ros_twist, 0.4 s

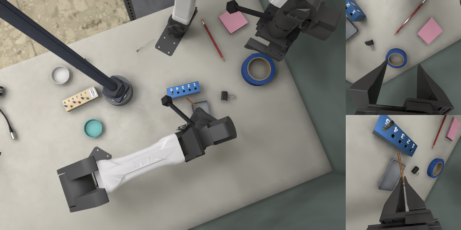R 271 71 88, 9 50 -86, 1 86 50, 6. L 296 329 175, 4 0 -100, -1 100 0, 75. Camera 235 -52 930, -3 8 -100, 87 50 1

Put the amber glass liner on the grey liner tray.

right_twist: {linear: {x: 0.041, y: -0.018, z: -0.031}, angular: {x: -0.22, y: 0.42, z: -0.51}}
right_gripper: {position: 0.004}
left_twist: {linear: {x: 0.000, y: 0.000, z: 0.000}, angular: {x: 0.00, y: 0.00, z: 0.00}}
left_gripper: {position: 0.075}
